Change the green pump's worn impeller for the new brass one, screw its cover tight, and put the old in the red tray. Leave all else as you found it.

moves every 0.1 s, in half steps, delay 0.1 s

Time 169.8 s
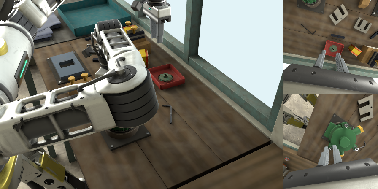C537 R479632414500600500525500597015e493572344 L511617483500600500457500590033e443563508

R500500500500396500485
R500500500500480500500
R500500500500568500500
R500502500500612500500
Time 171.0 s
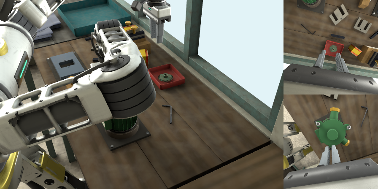C537 R479632414500600500599500516009e491566344 L511618483500600500457500590033e443563508

R500502500500620500500e491472504
R500502500500620500500
R500502500500618500500
R500502500500618500500
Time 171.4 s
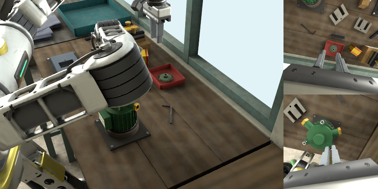C537 R479632414500600500574500433009e490561345 L511617483500600500457500590033e443563508

R500502500500620500500
R500502500500620500500
R500502500500620500500e482466509
R500502500500618500500
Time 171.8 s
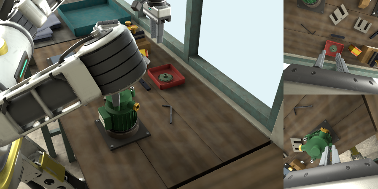C537 R478632414500600500494500400009e487556346 L511618483500600500457500590033e443563508

R500502500500618500500
R500502500500620500500
R500502500498612501500
R500502500498570501500
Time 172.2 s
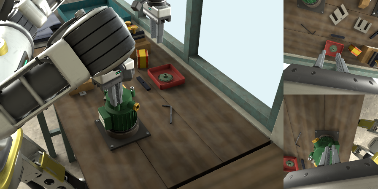C537 R479632414500600500419500442009e483548348 L511617483500600500457500590033e443563508

hold
hold
R500502500500500500500
hold
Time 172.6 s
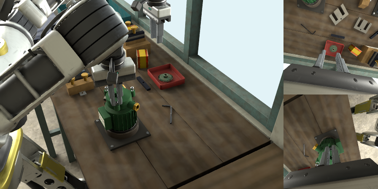C537 R479632414500600500405500470009e481546350 L511617483500600500457500590033e443563508

hold
R500502500500448500510
R500502500500398500506
R500500500500380500500
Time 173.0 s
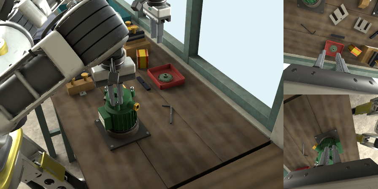C537 R478632414500600500410500457019e482547349 L511617483500600500457500590033e443563508

R500498500500380500500
R500500500500382500500
R502500499502382499500
R500500500500380500500
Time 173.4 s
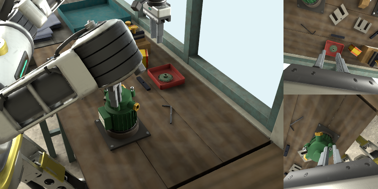C537 R478632414500600500477500403015e486554347 L511617483500600500457500590033e443563508

R500500500500380500500
R500500500500380500500e511522494
R500500500500380500500
R500500500500382500500
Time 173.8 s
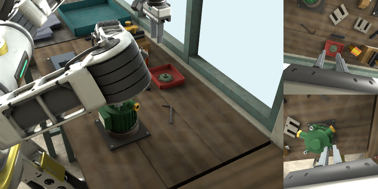C537 R479632414500600500561500421015e489560345 L511617483500600500457500590033e443563508

R500502500500382500500
R500500500500380500500
R500500500500380500500
R501500502500380500500
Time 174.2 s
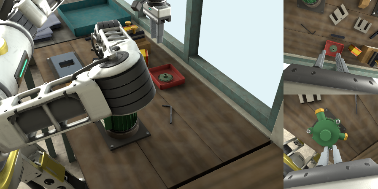C537 R478632414500600500600500498015e491566344 L511618483500600500457500590033e443563508

R500500500500380500500
R500500500500382500500e503512498
R500500500500382500500
R500500500500380500500
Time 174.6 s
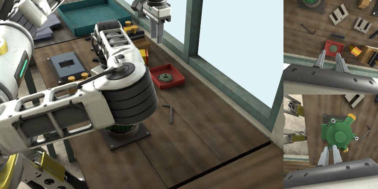C537 R479632414500600500564500577015e493570344 L511618483500600500457500590033e443563508

R500502500500380500500
R500500500500380500500
R500500500500398500485
R500500500500480500500
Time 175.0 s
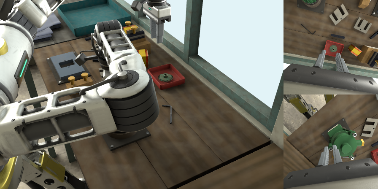C537 R479632414500600500480500598015e493574344 L511617483500600500457500590033e443563508

R500500500498568501500
R500500500498612501500e496478501
R500500500500620500500
R500500500499620498500
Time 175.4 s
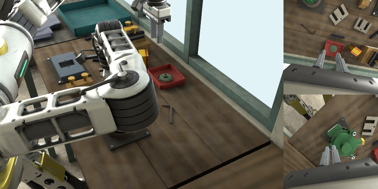C537 R479632414500600500507500600009e493573344 L511618483500600500457500590033e443563508

R500500500500618500500
R500500500500618500500
R500500500500620500500
R500500500500620500500
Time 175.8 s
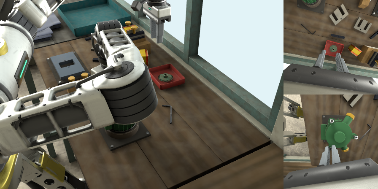C537 R479632414500600500582500557009e492569344 L511617483500600500457500590033e443563508

R500500500500620500500e492474503
R500500500500620500500
R500500500500618500500
R500500500500618500500
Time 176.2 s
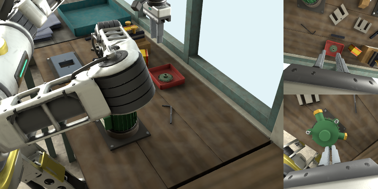C537 R479632414500600500596500471009e491564344 L511617483500600500457500590033e443563508

R500500500500620500500
R500500500498620501500
R500500500498620501500e486468508
R500500500500620500500
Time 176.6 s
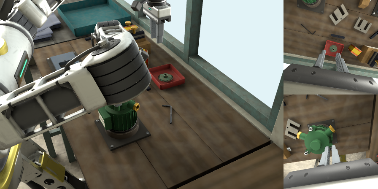C537 R479632414500600500538500408009e489560345 L511618483500600500457500590033e443563508

R500502500499618498500
R500502500499618498500
R500502500500620500500
R500502500500620500500
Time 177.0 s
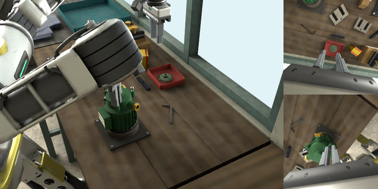C537 R479632414500600500452500412009e485552347 L511617483500600500457500590033e443563508

R500502500500610500500
R500502500500570500500
hold
hold
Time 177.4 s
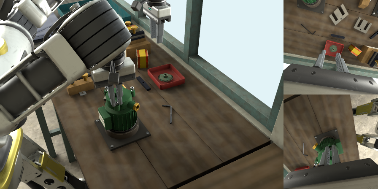C537 R479632414500600500405500468009e482547349 L511618483500600500457500590033e443563508

hold
R500500500500450500510
R500500500500400500506
R500500500500382500500
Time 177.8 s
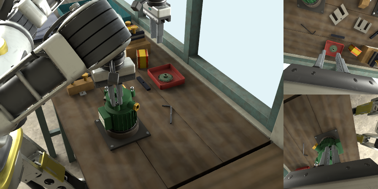C537 R479632414500600500410500457010e482548349 L511618483500600500457500590033e443563508

R500500500500380500500
R500500500500380500500
R502500499500380500500
R500500500500380500500
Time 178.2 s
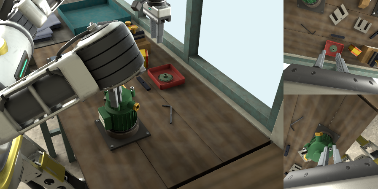C537 R478632414500600500477500403015e487555346 L511617483500600500457500590033e443563508

R500500500500382500500
R500500500500382500500e508520497
R500502500500380500500
R500500500500380500500
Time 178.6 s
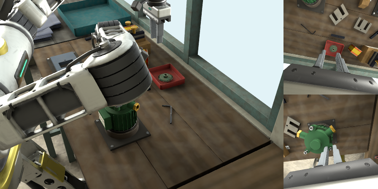C537 R478632414500600500561500421015e490561345 L511618483500600500457500590033e443563508

R500500500500382500500
R500500500502382499500
R500500500500380500500
R500500500500380500500
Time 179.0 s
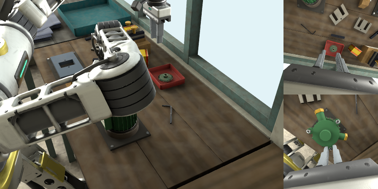C537 R478632414500600500600500498015e491566344 L511617483500600500457500590033e443563508

R500500500500380500500
R500502500500380500500e503512500
R500500500500380500500
R500500500500380500500
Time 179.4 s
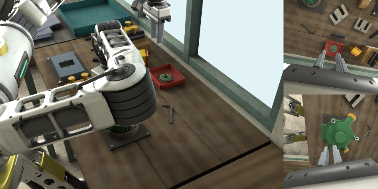C537 R479633414500600500564500577015e493570344 L511617483500600500457500590033e443563508

R500500500500382500500
R500500500500382500500
R500500500500396500485
R500500500500478500500
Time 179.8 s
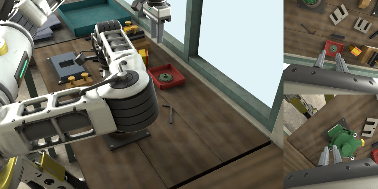C537 R479632414500600500481500598015e493574344 L511617483500600500457500590033e443563508

R500500500500568500500
R500500500500612500500e496478501
R500500500500620500500
R500500500500620500500
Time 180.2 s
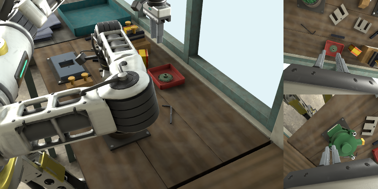C537 R479632414500600500507500600009e493573344 L511618483500600500457500590033e443563508

R500500500500620500500
R500500500500620500500
R500500500500620500500
R500500500500618500500
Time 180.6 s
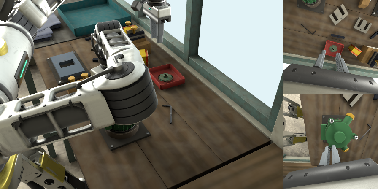C537 R479633414500600500582500557009e492569344 L511617483500600500457500590033e443563508

R500500500500618500500e494476502
R500500500500620500500
R500502500500620500500
R500502500500620500500
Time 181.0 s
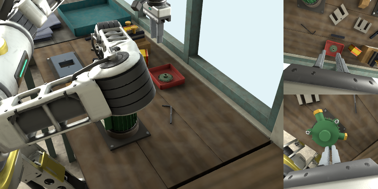C537 R479633414500600500596500472009e491565344 L511617483500600500457500590033e443563508

R500502500500620500500e488470504
R500502500500618500500
R500502500500618500500
R500502500500620500500
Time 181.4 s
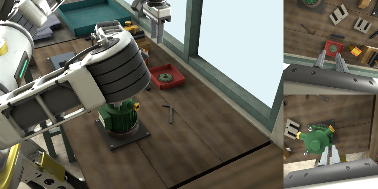C537 R479633414500600500538500408009e489559345 L511618483500600500457500590033e443563508

R500502500500620500500
R500502500500620500500
R500502500500620500500
R500502500500618500500
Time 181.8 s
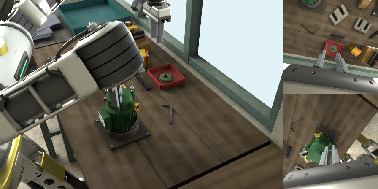C537 R479633414500600500452500412009e486553347 L511617483500600500457500590033e443563508

R500502500500610500500
R500502500500570500500
R500502500500526500500
hold
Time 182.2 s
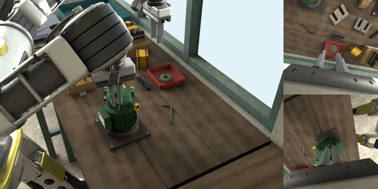C537 R479633414500600500405500468009e482548349 L511617483500600500457500590033e443563508

hold
R500502500500448500510
R500502500500400500506
R500500500500380500500
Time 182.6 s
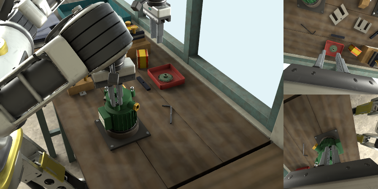C537 R478633414500600500410500457019e483549348 L511617483500600500457500590033e443563508

R500498500500380500500
R500500500500380500500
R500500500500380500500
R500500500500380500500e511524494
